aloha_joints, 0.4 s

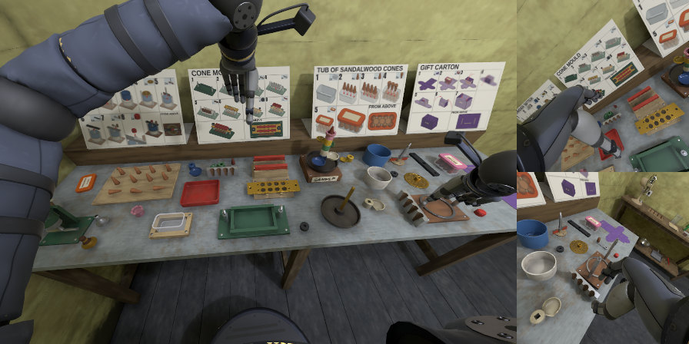R joints 21 121 -41 126 61 -59 121, 378 -548 159, 23 5 -97, 22 -98 0, 42, tips 15 19 124, 23 75 125, 6 75 125, -10 40 66, -22 39 60. L joints 109 12 -75 87 -108 99 -109, 549 -24 362, 0 0 -100, -100 0 0, 96, tips 15 12 123, 21 -106 124, 4 -106 125, -13 -107 122, -28 -104 102. Torso joints 616. Base. Camera 131 -8 551, 71 -7 -70, -10 -100 0
[1.910, 0.211, -1.315, 1.513, -1.885, 1.734, -1.904, 1.00, 0.015, 0.012, 0.123, 0.021, -0.106, 0.124, 0.004, -0.106, 0.125, -0.013, -0.107, 0.122, -0.028, -0.104, 0.102, 0.368, 2.113, -0.709, 2.202, 1.063, -1.032, 2.115, 0.43, 0.015, 0.019, 0.124, 0.023, 0.075, 0.125, 0.006, 0.075, 0.125, -0.010, 0.040, 0.066, -0.022, 0.039, 0.060, 0.616, 0.000, 0.000, 0.000]

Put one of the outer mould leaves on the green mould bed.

[1.910, 0.212, -1.315, 1.514, -1.885, 1.735, -1.904, 1.00, 0.015, 0.012, 0.123, 0.021, -0.106, 0.124, 0.004, -0.106, 0.125, -0.013, -0.107, 0.122, -0.028, -0.104, 0.102, 0.250, 1.876, -0.637, 2.093, 0.925, -1.281, 2.431, 0.44, 0.015, 0.018, 0.124, 0.023, 0.075, 0.125, 0.006, 0.076, 0.125, -0.010, 0.040, 0.067, -0.021, 0.039, 0.060, 0.616, 0.000, 0.000, 0.000]
